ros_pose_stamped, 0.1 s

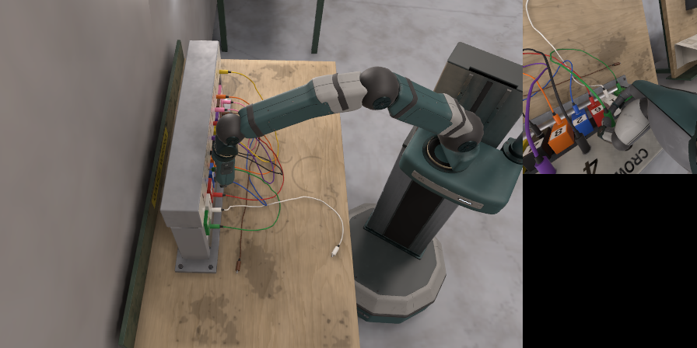R 466 -537 256, -23 -64 -74, 57 53 -63, 3, tips 19 33 107, 19 57 108, 6 45 63. Base. Camera 987 -36 1340, -45 -30 -84, -55 83 0
pose: {position: {x: 0.4656, y: -0.5369, z: 0.2557}, orientation: {x: 0.325, y: 0.873, z: -0.363, w: 0.005}}
gripper: {position: 0.0026}
thumb: {thumb_x: 0.0194, thumb_y: 0.0334, thumb_z: 0.1066}
index: {index_x: 0.0185, index_y: 0.0572, index_z: 0.1078}
middle: {middle_x: 0.0064, middle_y: 0.0447, middle_z: 0.0629}
base: {forward: 0.0000, left: 0.0000, turn_left: 0.000}

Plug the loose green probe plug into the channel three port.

pose: {position: {x: 0.4677, y: -0.5403, z: 0.2556}, orientation: {x: 0.325, y: 0.873, z: -0.364, w: 0.006}}
gripper: {position: 0.0000}
thumb: {thumb_x: 0.0191, thumb_y: 0.0379, thumb_z: 0.1046}
index: {index_x: 0.0195, index_y: 0.0521, index_z: 0.1050}
middle: {middle_x: 0.0064, middle_y: 0.0446, middle_z: 0.0630}
